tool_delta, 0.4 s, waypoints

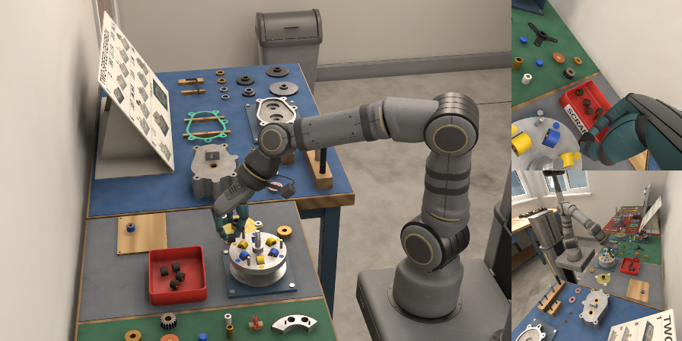R -58 884 1074, 2 100 1, -95 2 -32, 3, tips 13 28 104, 13 50 105, 6 38 53. Base. Camera 979, -1 56 83, 100 1 0

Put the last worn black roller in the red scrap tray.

R523612543499500500497t501510497i501488496m500500499 B500500500
